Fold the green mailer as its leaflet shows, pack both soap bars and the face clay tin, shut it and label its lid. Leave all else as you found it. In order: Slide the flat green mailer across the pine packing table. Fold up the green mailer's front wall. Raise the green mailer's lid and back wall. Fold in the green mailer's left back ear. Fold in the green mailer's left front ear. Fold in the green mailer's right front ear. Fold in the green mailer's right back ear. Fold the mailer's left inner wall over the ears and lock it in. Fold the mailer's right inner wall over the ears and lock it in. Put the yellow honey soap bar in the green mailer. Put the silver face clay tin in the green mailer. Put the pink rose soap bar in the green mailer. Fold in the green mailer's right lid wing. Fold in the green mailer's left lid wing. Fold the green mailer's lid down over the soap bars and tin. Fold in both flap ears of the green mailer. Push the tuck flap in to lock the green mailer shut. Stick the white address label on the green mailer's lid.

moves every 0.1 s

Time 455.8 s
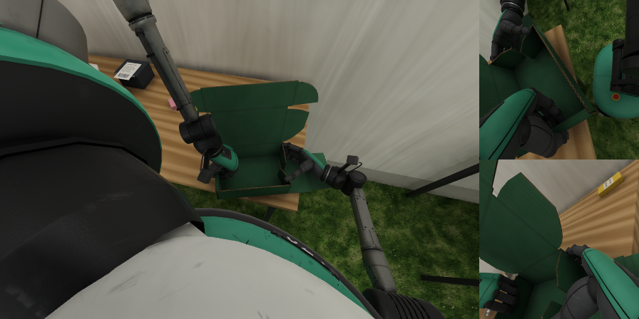C561 R531633321401510492493513599096t530473614i521619616m504620617r488620613l474611598e562597226 L480633309458591496410458489009t515466623i520443623m504440623r488441620l473442608e453502334 E535559

Lt505467485i500511497m500506499
Rr500499500 L498506501t504471487i500508497m500505499
L498507501t504474489i501507498m500504500l500499500e506507502
L498508501t503477491m500504499e502508503
Rr500501500 L497508501t503478492e499509503
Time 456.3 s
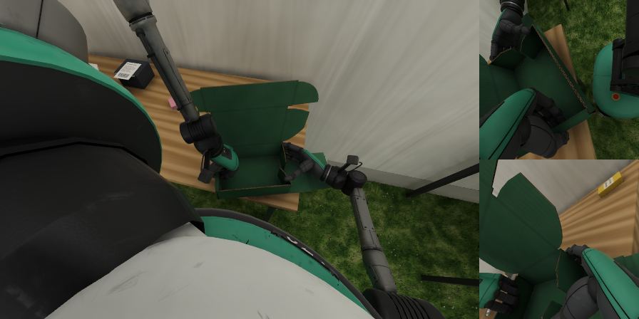C561 R531633321401510492493513599096t530473614i521619616m504620617r488620613l474611598e562597226 L480633309458591495410458489009t515467623i521444623m504441624r488441620l473441608e452502334 E535559

L497509501t503478493i500505499e498510504
L497510501t503479493m500502500e498511504
Rt485500500i500501499m500501499r500501499l497507494 L497510501l500499501e496512504
L496510501t502479493e494511504
Li499504499e497510503
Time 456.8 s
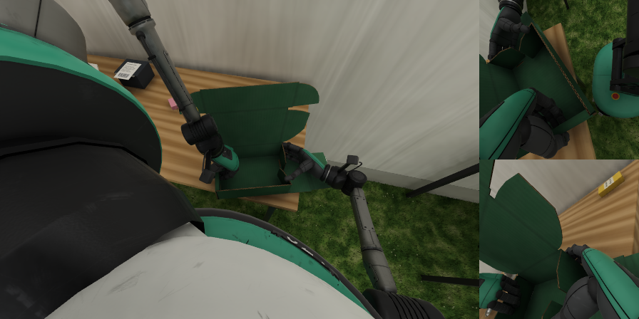C561 R531633321401510492493513599096t529474614i521620615m504620616r487621613l474613596e562597226 L480634309457590495410457489010t515468624i521444623m504441624r488441620l473440609e450504335 E535559

R500508499 Ll500501500
Lt503480493
hold
Lt503480494r500499501l500501500
R502507499
R503506499
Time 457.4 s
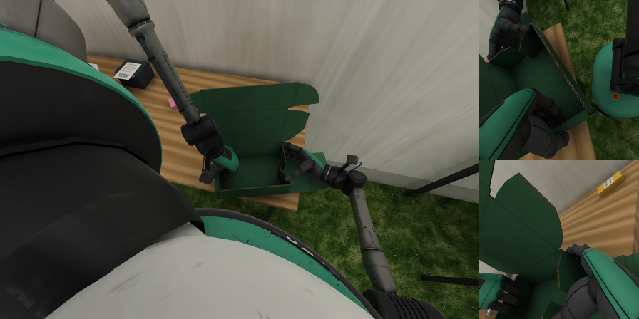C561 R531633321401510492493513599096t529473614i521620615m504621616r487622612l474614595e562597226 L480634309458590495410457489010t514468624i520444623m504441624r488440621l472441609e450504335 E535559

R505506500 Lr500501500
R506505500
R506503500
R507500501
R513498502t488500500
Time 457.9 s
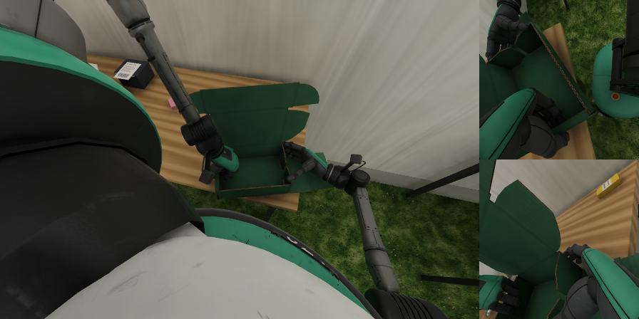C561 R533632321401510492493513599096t525473614i521620615m504621616r487622612l472616593e563597226 L480634309458590495410457489010t514468624i520444623m504441624r488441621l472441609e450504335 E535559

R521496503i500501500
R532496503t492500500
R541496503t491500500
R539494501504499499500t495500500
R530494498508498498500t499500500
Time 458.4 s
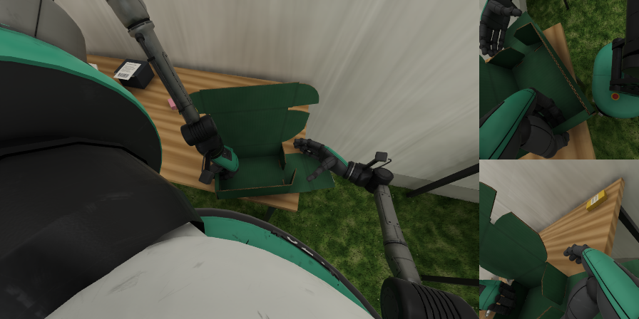C561 R549630322401511492493510599096t513473614i521621615m504621616r487622612l472617593e570593230 L480634309458590495410457489010t514468624i520444623m504441624r488441621l472441609e449504334 E535559

R520495494513497496500t502500500
R514495492516497495500
R511496490517496495500
R510497489517496495500
R510496490518496494500
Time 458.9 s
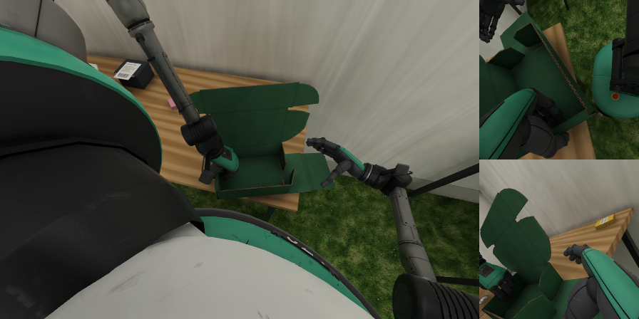C561 R557628317403522491487483598096t515473614i521621615m504621616r487622612l472617593e574591231 L480634309458590495410457489010t514468624i520444623m504441624r488441621l472441609e449504335 E535559

R510496490517496494500
R510496490517496495500
R510496490517497495500
R510496490516497495500
R509497491514497495500
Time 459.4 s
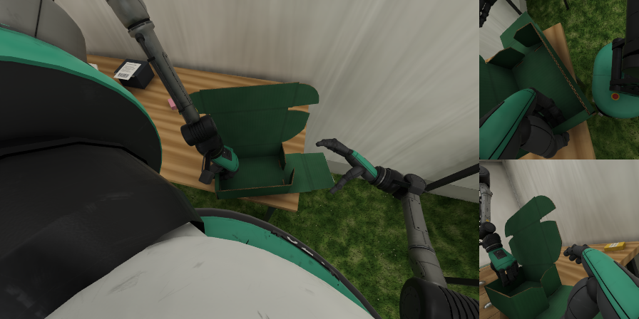C561 R563626311406535495479456587096t515473614i521621615m504621616r487622612l472617593e576591229 L480634309458590495410457489010t514468624i520444623m504441624r488441621l472441609e449505335 E535559

R506498495509498497500
R502499499504499499500
hold
hold
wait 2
R498500501
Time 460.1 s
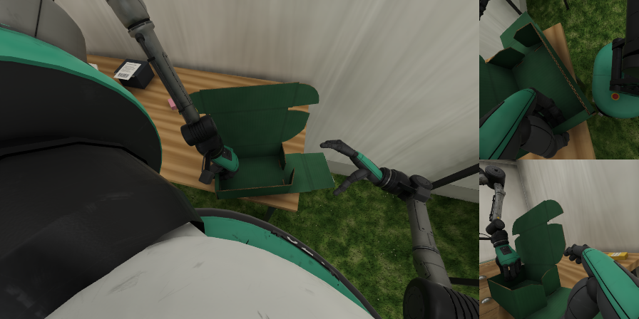C561 R565626310408538496476449583096t515473614i521621615m504621616r487622612l472617593e577590229 L480634309458590495410457489010t514468624i520444623m504441624r488441621l472441609e449505335 E535559

R497500501
hold
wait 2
Ri500499500
Rt500502502i500497503m500499501
Rt502507505i500492506m500495504r500496503l500499500
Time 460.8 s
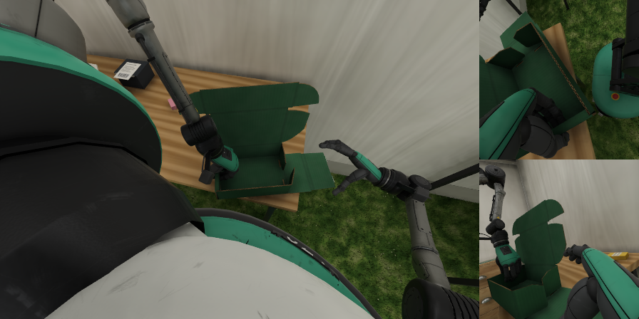C561 R564626310408538496476449583096t515474615i521619617m504620617r487621612l472617593e576591229 L480634309458590495410457489010t514468624i520444623m504441624r488441621l472441609e449505335 E535559

Rt502511507i500485508m500489507r500492506l500496504
Rt502512506i500488506m500489507r500488508l500492507
Rt502508504m500491505r500489506l499492506
Rt499505502
Rt498502501l500496503
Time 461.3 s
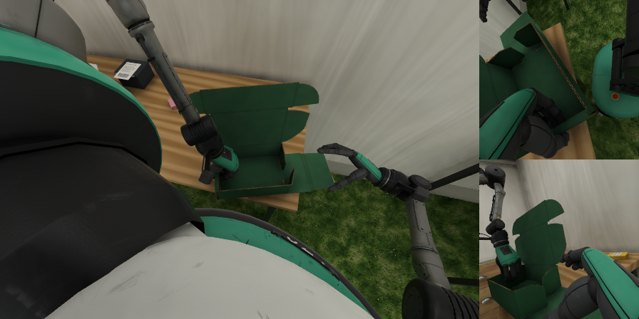C561 R564626310408538496476449583096t517487623i521606624m504607625r488607621l471606601e576591229 L480634309458590495410457489010t514468624i520444623m504441624r488441621l472441609e449505335 E535559

hold
hold
R498502500504498497500t499503501i500492501m500496500r500496500l500497502
R496504500509496493500t499509501i500486501m500490500r500490500l500494504
R494506500512494491500t500511501i500485501m500487500r500487500l501491504
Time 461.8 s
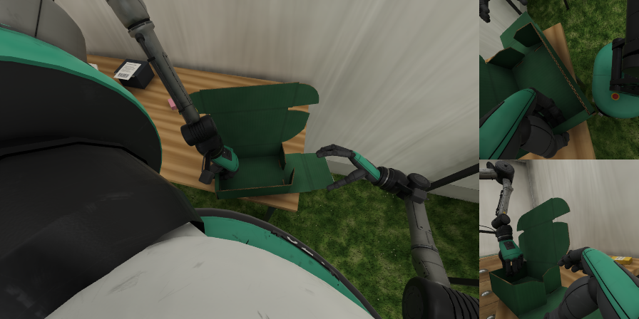C561 R563627310410544496469444577088t515494624i521595625m504599625r488600621l472600605e576590229 L480634309458590495410457489010t514468624i520444623m504441624r488441621l472441609e449505335 E535559

R493506500513494490500t500512500i500487500m500487500r500487500l501492504
R493507500513495490500t500512500i500487500m500488500r500487500
R494507500513495490500t500513500i500487500m500488500r500487500l500492503
R494507500513494490500t500513500i500488500m500488500r500488500l500490502
R494506500513494490500t500512500i500495500m500488500r500488500l500490501
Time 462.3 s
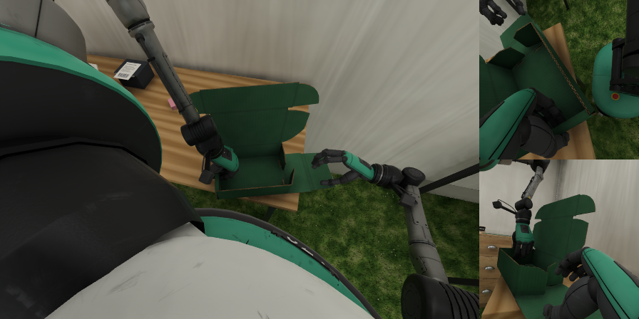C561 R560631310420560500451435558049t515513624i521575625m504580625r488579621l473586609e576590231 L480634309458590495410457489010t514468624i520444623m504441624r488441621l472441609e449505335 E535559

R493506500513494490500t500510500i500495500m500489500r500495500l500489500
R493506500513494490500t500508500m500495500r500495500l500489500
R493506500513494490500t500502500i500497500m500497500r500497500l500495500
R494506500513495490500t500499500i499500500m500499500r500497500l500496500
R494506500514495491500t500504499i500497500m500497500e502502493
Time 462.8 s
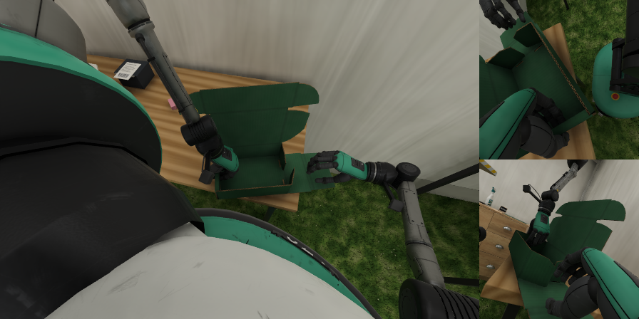C561 R557635310432573509434434537036t515521624i521571625m504571625r488572621l473574609e575591229 L480634309458590495410457489010t514468624i520444623m504441624r488441621l472441609e449505335 E535559

R493506500513494491500t500502500i500499500m500499500
R490505500511495491500t500504500i500498500m500499500
R487505500510496493500t500499500i500501500m500501500e502504490
R480504499506498496500t500499500e499505488
R473504498
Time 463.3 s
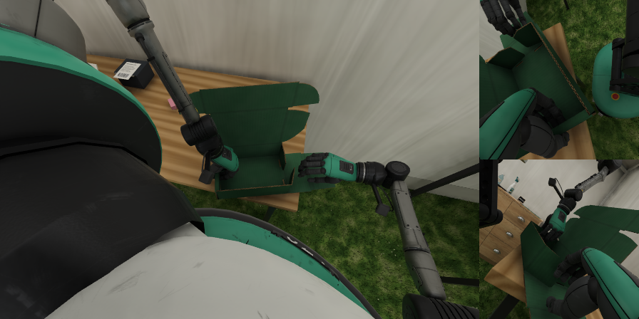C561 R550637309441579518424438521033t515523624i521570625m504571625r488572621l473573609e576593224 L480634309458590495410457489010t514468624i520444623m504441624r488441621l472441609e449504335 E535559

R469503498500500500500
R470503498
R477502499
R486501499
R499500500
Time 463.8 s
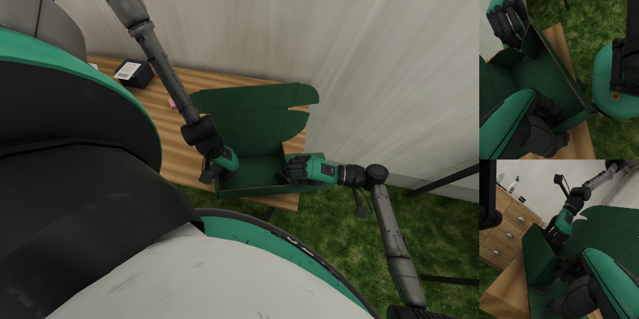C561 R539638308441578517424438521033t515523624i521570625m504571625r488572621l473573609e570596221 L480634309458590495410457489010t514468624i520444623m504441624r488441621l472441609e449505335 E535559

R508499501
R515499502
R520499501500500501500t500502500i500498500m500498500r500498500l499498500
R530497499501500504500t500504500i500496500m500495500r500496500l499496500
R539496496502500508500t500504500i500496500r500495500l500495500
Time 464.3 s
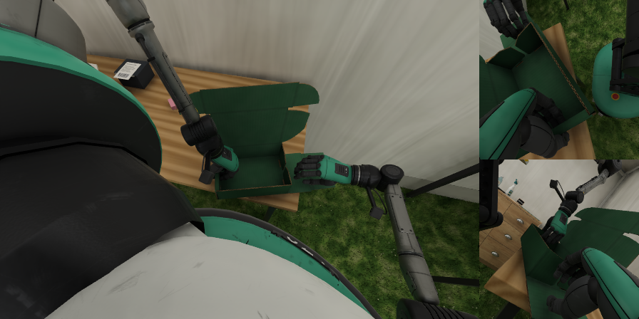C561 R550637308437576519427435520027t515525624i521568625m504567625r488569621l472571609e574594223 L480634309458590495410457489010t514468624i520444623m504441624r488441621l472441609e449505335 E535559

R543495494503500511500t500504500i500496500m500496500r500496500l500496500 L497506501500500502500
R541495494503500511500t500503500i500498500m500499500e521483517
R526497496502500507500t501512497i500494498m500497499e517486512
R510499499t500501500i500499500m500499500e507494505
Rt500506498i500497499m500498499e501500502
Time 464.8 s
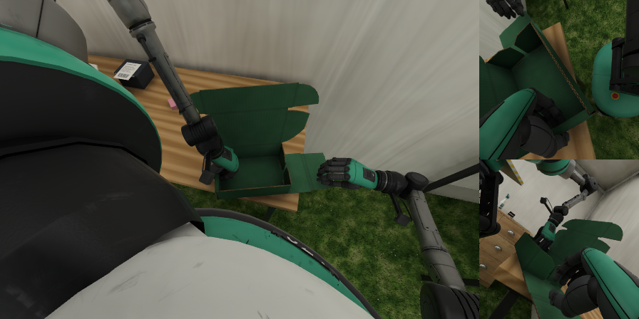C561 R563635306428566522436425518016t516533623i521563625m504564625r488566621l472568609e581588228 L480634309457590495410457489010t514468624i520444623m504441624r488441621l472441609e450505335 E535559

Rt499495501i500503501m500501500
Ri500502501m500501501
L497506503 B500499501
Rt500498501 L497506505500501501500 B500497504
R499500501500501500500 L496506507 B499494507
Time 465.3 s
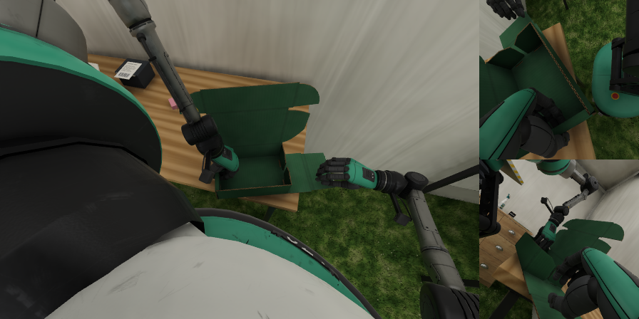C561 R563635306429567522436426518021t515529624i521565626m504565626r488566621l472568609e581589228 L480634309458590495410457491010t515468624i520444623m504441624r488441621l472441609e450504335 E535559

R499500502500502500500 L496506509500502502500 B499491510
R499500502500503500500 L496506510500502502500 B499489512
R499500502500503500500 L496506512500503501500 B499488514
R499501502499503500500 L497506513500503501500 B498487516
R498500503500504500500 L497506514500503501500 B498486517
